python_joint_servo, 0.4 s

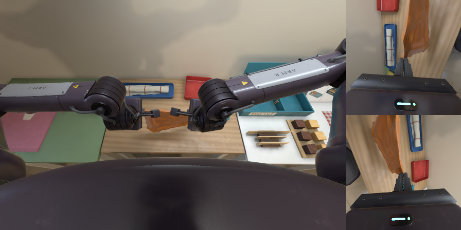R joints 93 33 -108 135 -74 -44 102, 395 -71 258, 55 13 -82, 83 -8 55, 2. L joints 78 48 -93 138 -83 -49 85, 400 134 259, 57 -5 -82, -82 3 -57, 2. Torso joints 864. Base. Head 0 62. Camera 119 1 756, 47 0 -88, 0 -100 0
right.servo_j([1.628, 0.582, -1.885, 2.364, -1.295, -0.774, 1.780])
right.gripper.move(0.002)
left.servo_j([1.358, 0.841, -1.621, 2.411, -1.455, -0.856, 1.481])
left.gripper.move(0.002)
torso.move(0.864)
base.move(0.000, 0.000, 0.000)
head.move(0.000, 1.082)

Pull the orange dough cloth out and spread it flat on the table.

right.servo_j([1.677, 0.563, -1.899, 2.384, -1.311, -0.750, 1.784])
left.servo_j([1.483, 0.816, -1.721, 2.450, -1.464, -0.816, 1.619])
left.gripper.move(0.005)
base.move(0.000, 0.000, 0.001)
head.move(-0.001, 1.081)
